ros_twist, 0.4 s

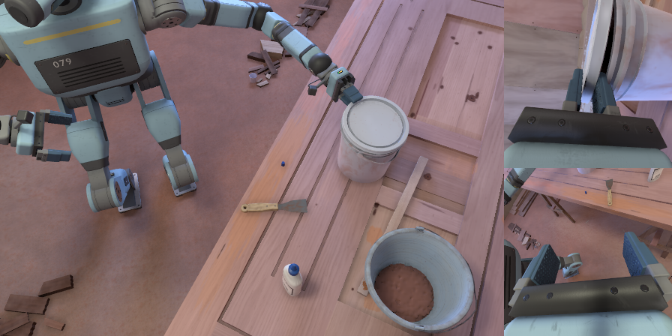R 498 -63 1204, 9 87 -49, 98 -17 -12, 94. L 507 750 1028, 96 25 -8, -8 -2 -100, 18. Camera 1245 200 2025, -52 15 -84, 32 95 -3

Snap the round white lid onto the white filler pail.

right_twist: {linear: {x: 0.000, y: 0.000, z: 0.000}, angular: {x: 0.00, y: 0.00, z: 0.00}}
right_gripper: {position: 0.094}
left_twist: {linear: {x: -0.022, y: -0.006, z: 0.000}, angular: {x: 0.00, y: 0.00, z: 0.00}}
left_gripper: {position: 0.019}
